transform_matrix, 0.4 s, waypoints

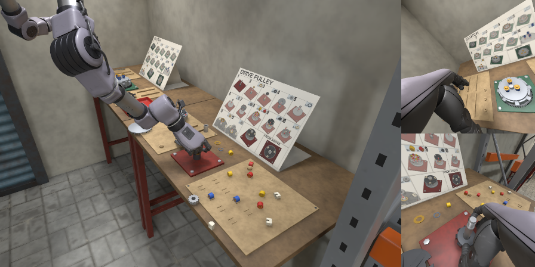R 173 -539 44, 37 12 -92, -7 -99 -16, 20, tips 15 22 108, 23 70 109, 5 44 63, -12 42 56, -28 39 51. L 592 425 260, 0 0 -100, -100 0 0, 96, tips 15 12 123, 26 -105 124, 5 -106 125, -16 -106 122, -40 -102 103. Base. Camera -552 -935 594, 77 40 -50, 46 -89 0
right matrix: 0.925 -0.069 0.374 0.173 -0.122 -0.985 0.120 -0.539 0.361 -0.157 -0.919 0.044; gripper: 0.020; thumb: 0.015 0.022 0.108; index: 0.023 0.070 0.109; middle: 0.005 0.044 0.063; ring: -0.012 0.042 0.056; little: -0.028 0.039 0.051
left matrix: 0.000 -1.000 0.000 0.592 -1.000 0.000 0.001 0.425 -0.001 0.000 -1.000 0.260; gripper: 0.096; thumb: 0.015 0.012 0.123; index: 0.026 -0.105 0.124; middle: 0.005 -0.106 0.125; ring: -0.016 -0.106 0.122; little: -0.040 -0.102 0.103
base: 0.000 0.000 0.000

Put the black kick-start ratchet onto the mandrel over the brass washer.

right matrix: 0.923 -0.071 0.379 0.173 -0.125 -0.985 0.121 -0.539 0.365 -0.159 -0.917 0.033; gripper: 0.021; thumb: 0.015 0.021 0.108; index: 0.023 0.071 0.109; middle: 0.005 0.044 0.064; little: -0.027 0.039 0.052
left matrix: 0.000 -1.000 0.000 0.592 -1.000 0.000 0.000 0.425 0.000 0.000 -1.000 0.260
base: 0.000 0.000 0.001
